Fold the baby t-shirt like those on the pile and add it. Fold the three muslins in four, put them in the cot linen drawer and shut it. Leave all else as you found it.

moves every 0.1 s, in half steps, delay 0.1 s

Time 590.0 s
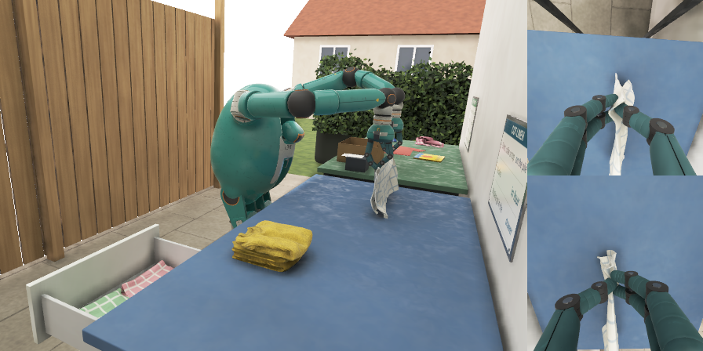C515 R601571561500600499410500543000t500494643i512502644m488503645e528517541 L637571637500600500590500457000t500507645i512497647m488498645e606491702

R467542513 L467542515
R464544517 L465542519
R460544519e474512483 L461544520
R458542519 L458544519
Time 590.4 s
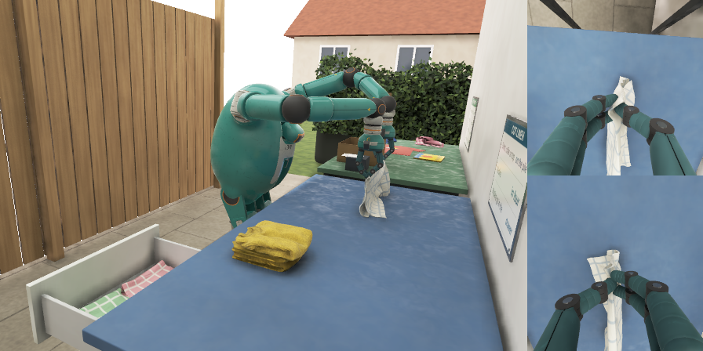C515 R594579564500600499410500543000t500494643i512502644m488503645e524521538 L630579640500600500590500457000t500507645i512497647m488498645e606492705

R457544520 L458544520
R456544519 L457544520
R456542519 L456544523
R455542521 L456542523e500498504
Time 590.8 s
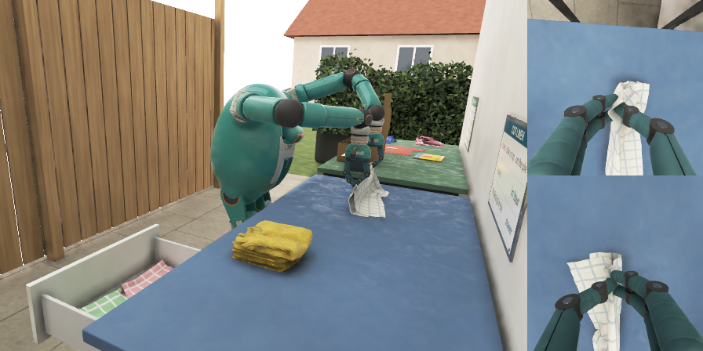C515 R583590569500600500410500543000t500494643i512502644m488503645e517525534 L620590645500600500591500457000t500507645i512497647m488498645e607493708

R455542521 L456540523
R457540520 L457538520500502500500
R458536519 L458536519
R461534516 L460536519
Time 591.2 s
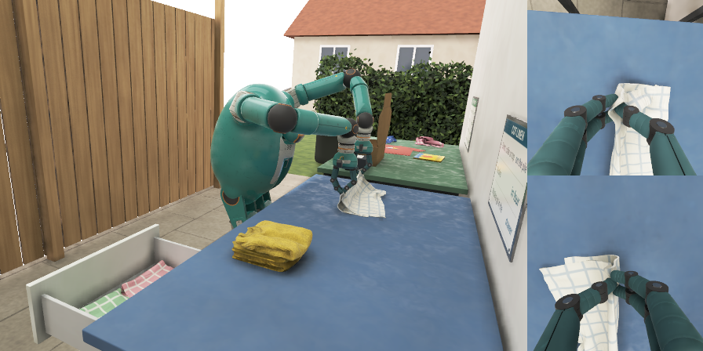C515 R575598574500600500410500543000t500494643i512502644m488503645e514528532 L611597649500600500590500457000t500507645i512497647m488498645e607493708

R464534517 L464532517
R467530515 L468530517
R471526514 L471528514
R473524513 L473524513
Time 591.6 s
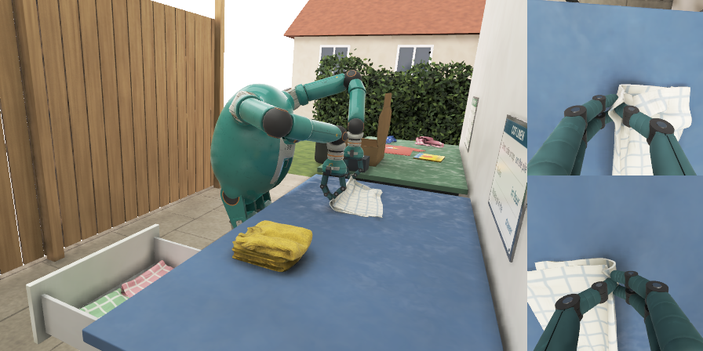C515 R566606578500600500410500543000t500494643i512502644m488503645e510532531 L602605654500600500590500457000t500507645i512497647m488498645e608495707

R476522509 L476520511
R481516507e497500499 L483514510e499502494
R487510506 L487510506e499500494
R495504503 L495504503e499500498
